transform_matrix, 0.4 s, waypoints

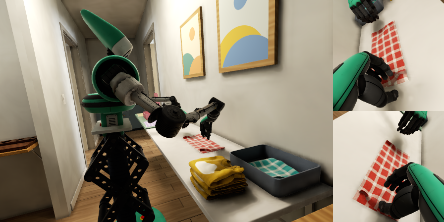R 477 -138 92, 0 -1 -100, 6 100 -1, 31, tips 15 24 124, 21 70 126, 4 70 125, -13 70 122, -27 72 109. L 451 175 87, 1 0 -100, -22 98 0, 30, tips 15 -24 125, 21 -70 125, 4 -70 126, -12 -70 122, -28 -72 109. Base. Camera 18 -945 408, 28 95 -16, 95 -29 -9
right matrix: -0.998 0.057 -0.002 0.477 0.057 0.998 -0.007 -0.138 0.002 -0.007 -1.000 0.092; gripper: 0.031; thumb: 0.015 0.024 0.124; index: 0.021 0.070 0.126; middle: 0.004 0.070 0.125; ring: -0.013 0.070 0.122; little: -0.027 0.072 0.109
left matrix: -0.975 -0.221 0.012 0.451 -0.221 0.975 -0.002 0.175 -0.011 -0.005 -1.000 0.087; gripper: 0.030; thumb: 0.015 -0.024 0.125; index: 0.021 -0.070 0.125; middle: 0.004 -0.070 0.126; ring: -0.012 -0.070 0.122; little: -0.028 -0.072 0.109
base: 0.000 0.000 0.000

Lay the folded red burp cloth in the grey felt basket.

right matrix: -1.000 0.017 0.008 0.517 0.016 1.000 -0.008 -0.017 -0.008 -0.008 -1.000 0.060; gripper: 0.054; thumb: 0.015 0.012 0.124; index: 0.021 0.082 0.126; middle: 0.004 0.081 0.125; ring: -0.013 0.082 0.122; little: -0.027 0.083 0.109
left matrix: -0.975 -0.221 0.012 0.452 -0.221 0.975 -0.002 0.175 -0.011 -0.005 -1.000 0.087; index: 0.021 -0.069 0.125; little: -0.027 -0.072 0.109
